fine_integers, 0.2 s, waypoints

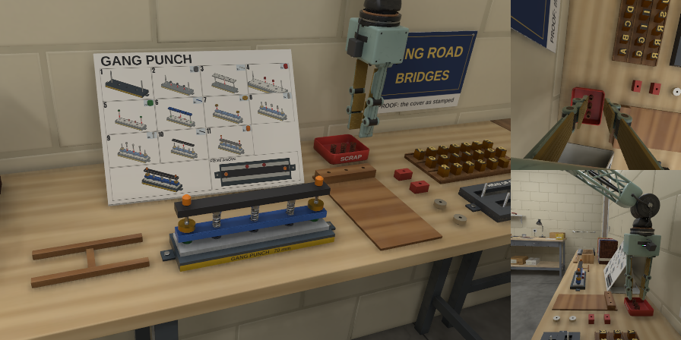R 1050 5 93, 0 0 -100, -100 -1 0, 41. Camera 142 645 533, 81 -33 -48, -35 -94 6
104959,469,9270,-22291,22136,-64,4063

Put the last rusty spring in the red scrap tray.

93256,563,17270,-22272,22161,-6,11241
